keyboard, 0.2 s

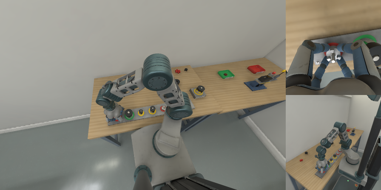R -186 656 253, 0 100 0, 73 0 -68, 34, tips 0 -27 156, 27 0 156, 0 26 156, -26 0 156. Base. Head -12 56. Camera 686, 0 83 56, 100 0 0

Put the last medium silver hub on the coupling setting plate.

> r1 z3 thumb 0 -11 4 index 16 0 6 middle 0 17 7 ring -16 0 6
